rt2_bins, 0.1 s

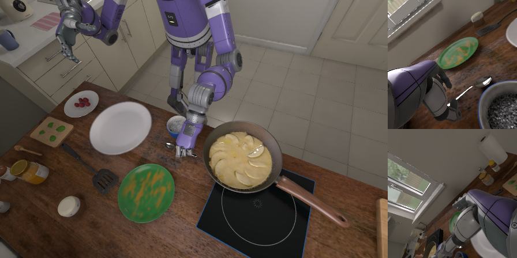R 461 -68 1195, 16 98 -11, 95 -18 -26, 96, tips 15 -12 123, 21 106 124, 4 106 125, -13 107 122. L 551 322 887, 10 -3 -99, -99 -4 -10, 17, tips 17 -23 107, 17 -66 108, 6 -44 74, -10 -40 66. Camera 777 532 1508, -44 -31 -85, -45 89 -9

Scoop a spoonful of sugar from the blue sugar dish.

0 128 128 128 128 128 128 0 128 128 128 128 128 128 128 128 128 128 128 128 128 128 124 128 128 128 219 128 128 128 128 128 128 128 128 128 128 128 128
